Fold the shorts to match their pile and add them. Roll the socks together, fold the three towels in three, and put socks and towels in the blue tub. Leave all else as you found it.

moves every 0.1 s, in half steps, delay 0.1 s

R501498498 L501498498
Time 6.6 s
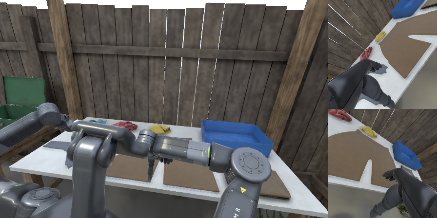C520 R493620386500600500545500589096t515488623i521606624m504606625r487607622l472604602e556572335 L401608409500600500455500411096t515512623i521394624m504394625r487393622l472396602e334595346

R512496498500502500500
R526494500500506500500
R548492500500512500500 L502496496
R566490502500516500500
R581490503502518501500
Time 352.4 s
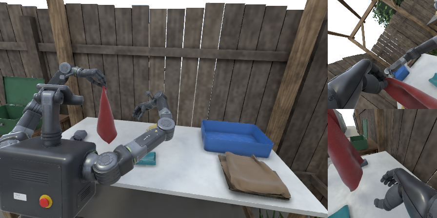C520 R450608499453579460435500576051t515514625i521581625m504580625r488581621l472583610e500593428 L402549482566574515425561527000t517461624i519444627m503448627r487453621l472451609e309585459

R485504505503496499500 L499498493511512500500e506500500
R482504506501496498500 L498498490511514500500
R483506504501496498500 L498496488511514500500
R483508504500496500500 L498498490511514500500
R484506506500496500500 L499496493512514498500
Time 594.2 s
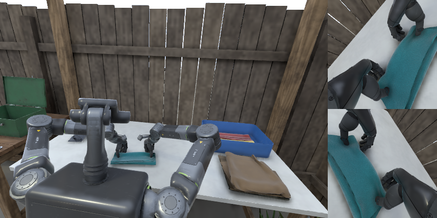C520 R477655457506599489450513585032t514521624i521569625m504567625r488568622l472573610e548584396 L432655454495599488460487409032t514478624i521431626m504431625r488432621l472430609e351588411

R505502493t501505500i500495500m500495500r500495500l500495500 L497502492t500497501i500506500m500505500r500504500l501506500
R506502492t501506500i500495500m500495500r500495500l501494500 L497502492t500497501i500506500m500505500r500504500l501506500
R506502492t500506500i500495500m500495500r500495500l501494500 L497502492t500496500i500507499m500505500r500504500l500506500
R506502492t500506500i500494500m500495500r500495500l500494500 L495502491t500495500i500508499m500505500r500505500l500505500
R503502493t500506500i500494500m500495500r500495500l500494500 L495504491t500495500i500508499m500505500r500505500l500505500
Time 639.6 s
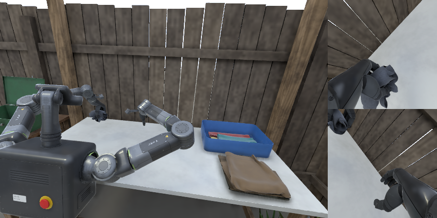C520 R463612492504595531474471592054t515512624i521581625m504581626r488582621l472584610e519581395 L381615511496599485469484406030t515477624i521433625m504431625r487437621l473435609e309576453

L522496500499486502500
L513498499499492502500
hold
hold
hold
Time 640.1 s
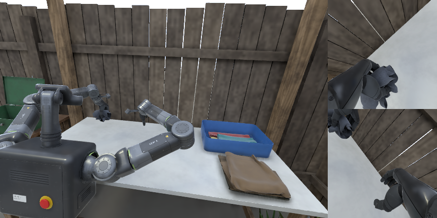C520 R463612491504595531474471592054t515512624i521581625m504581626r488582621l472584610e519581395 L386615511496598483481483403030t515477624i521433625m504431625r487437621l473435609e316574454

hold
hold
L496498498
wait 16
B500498500
B500494500
L498498499 B500489500
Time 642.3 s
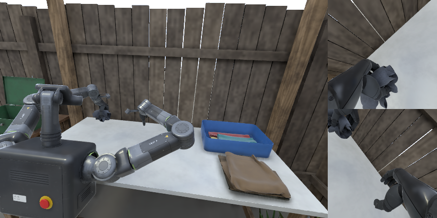C520 R463612491504595531474471592054t515512624i521581625m504581626r488582621l472584610e520581395 L386615511496599483480483403030t515477624i521433625m504431625r487437621l473435609e317574454

B500483500
B500478500
B500472500
B500467499
B500462499
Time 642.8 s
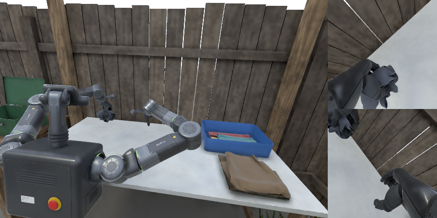C520 R472612490504595531474471592054t515512624i521581625m504581626r488582621l472584610e529581394 L395615510496599483480483403030t515477624i521433625m504431625r487437621l473435609e325575453

B500458500
B499453500
B499450500
B500446499
B500442499
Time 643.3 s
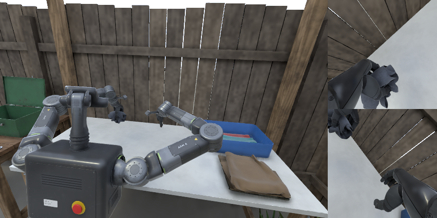C520 R498612487504595531474471592054t515512624i521581625m504581626r488582621l472584610e557581390 L421615507496599483480483403030t515477624i521433625m504431625r487437621l473435609e353575450

B500438499
B500436500
B500434500
B499431500
B499430499
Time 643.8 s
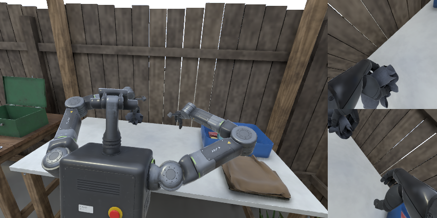C520 R531612483504595531474471592054t515512624i521581625m504581626r488582621l472584610e591581386 L454615503496598483480483404030t515477624i521433625m504431625r487437621l473435609e387575446

B500429499
B500428499
B500427500
B499428500
B499429499
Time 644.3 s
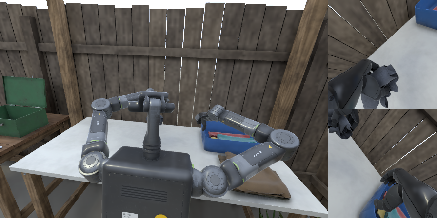C520 R569612479504595531475471592054t515512624i521581625m504581626r488582621l472584610e628581381 L492615499496598483480483404030t515477624i521433625m504431625r487437621l473435609e425575442

B500429499
B500430499
B500432500
B499434500
B500437500
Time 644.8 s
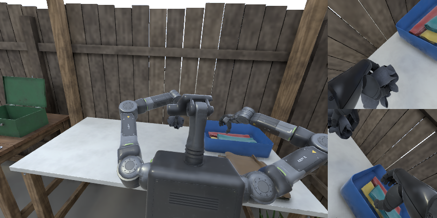C520 R605612474504595531475471592054t515512624i521581625m504581626r488582621l472584610e664581376 L528615494496598483480483404030t515477624i521433625m504431625r487437621l473435609e461575437

B500440499
B500443499
B499448499
B500451500
B500455500
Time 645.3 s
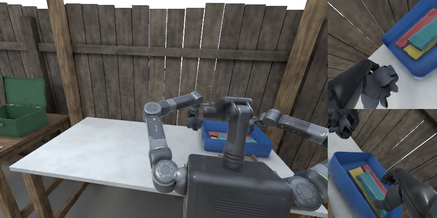C520 R635612470504595531475471592054t515512624i521581625m504581626r488582621l472584610e693581372 L558615490496598483479483404030t515477624i521433625m504431625r487437621l473435609e490575434

B500459500
B500464499
B500469500
B500475500
B499480500
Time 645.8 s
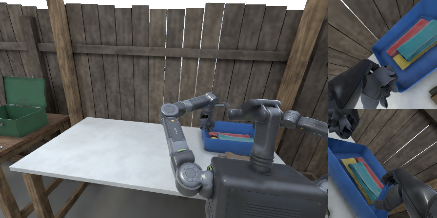C520 R655612467504595531475471592054t515512624i521581625m504581626r488582621l472584610e711581370 L578615488496598483479483404030t515477624i521433625m504431625r487437621l473435609e507575432

B500486500
B500491500
hold
hold
hold
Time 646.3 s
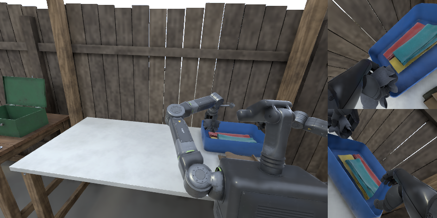C520 R660612467504595531475471592054t515512624i521581625m504581626r488582621l472584610e715581370 L583615487496598483479483404030t515477624i521433625m504431625r487437621l473435609e512575431

hold
hold
L507502499
L516508498498498499500
L527516498496496500500
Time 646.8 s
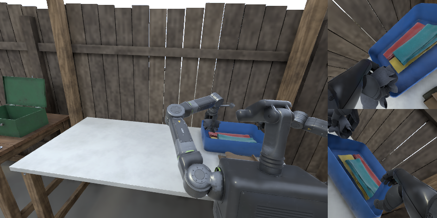C520 R660612467504595531475471592054t515512624i521581625m504581626r488582621l472584610e715581369 L584616487496598483479483404030t515477624i521433625m504431625r487437621l473435609e513575432

L533520499496496500500
L536524498496496500500
L535528499496494500500
L529532499495494502500
L520534498496494500500
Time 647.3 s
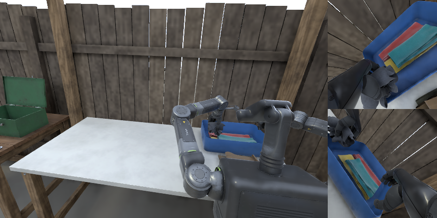C520 R660612467504595531475471592054t515512624i521581625m504581626r488582621l472584610e715581369 L593622487496598479484478404030t515477624i521433625m504431625r487437621l473435609e522578434

L514538497496496500500
L508538497498496499500
L506542496e507512505
L504544495
L504544495
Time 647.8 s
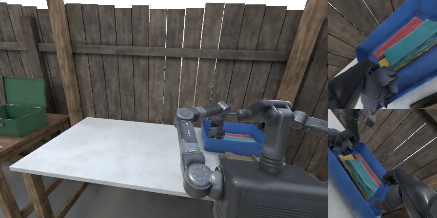C520 R660612467504595531475471592054t515512624i521581625m504581626r488582621l472584610e715581369 L596632487496597476487476404030t515477624i521433625m504431625r487437621l473435609e524581436

L502546494500498500500
L498548495
L497546497
L497542497
L497538497
